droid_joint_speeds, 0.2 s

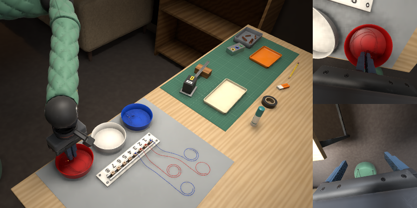R joints 99 39 -87 93 97 -98 54, 831 -179 151, 0 0 -100, 0 -100 0, 110. L joints 106 42 -111 89 102 -80 39, 869 266 28, 0 0 -100, -8 -100 0, 5. Torso joints 467. Camera 1343 -24 819, -37 60 -71, 80 60 9

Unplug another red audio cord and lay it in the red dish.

[0.00, 0.00, 0.00, 0.00, 0.00, 0.00, 0.00, 0.00, 0.00, 0.00, 0.00, 0.00, 0.01, -0.01, 0.00, 0.87, 0.000]
